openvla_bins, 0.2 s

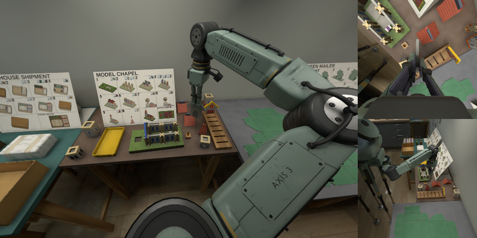R 82 -83 542, 1 73 68, 52 -58 62, 6. Base. Head -5 43. Camera 1346, 0 -73 -68

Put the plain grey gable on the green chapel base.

107 132 121 128 148 148 1 128 128 128 128 128
